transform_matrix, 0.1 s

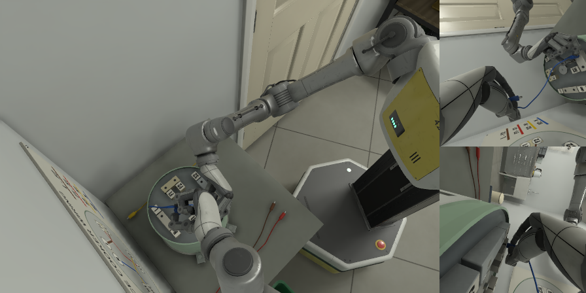R 687 62 921, 57 70 -43, -77 63 2, 0, tips 18 41 122, 19 60 123, 7 48 68, -11 47 60. L 758 84 1129, 77 -35 -53, 41 91 0, 0, tips 18 -38 121, 19 -61 123, 7 -49 68, -11 -47 60. Base. Camera 682 291 1820, -7 -44 -90, -98 21 -2
right matrix: -0.287 -0.773 0.566 0.687 -0.319 0.635 0.704 0.062 -0.903 0.021 -0.429 0.921; gripper: 0.000; thumb: 0.018 0.041 0.122; index: 0.019 0.060 0.123; middle: 0.007 0.048 0.068; ring: -0.011 0.047 0.060
left matrix: -0.484 0.407 0.775 0.758 0.215 0.914 -0.345 0.084 -0.848 -0.001 -0.530 1.129; gripper: 0.000; thumb: 0.018 -0.038 0.121; index: 0.019 -0.061 0.123; middle: 0.007 -0.049 0.068; ring: -0.011 -0.047 0.060
base: 0.000 0.000 0.000

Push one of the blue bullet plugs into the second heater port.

right matrix: -0.287 -0.773 0.566 0.686 -0.319 0.634 0.704 0.063 -0.903 0.022 -0.429 0.922; thumb: 0.019 0.056 0.115; index: 0.022 0.044 0.115; ring: -0.011 0.046 0.060
left matrix: -0.484 0.407 0.775 0.757 0.215 0.914 -0.345 0.085 -0.848 -0.001 -0.529 1.129; thumb: 0.015 -0.045 0.119; index: 0.020 -0.055 0.120; middle: 0.007 -0.048 0.068; ring: -0.011 -0.046 0.060
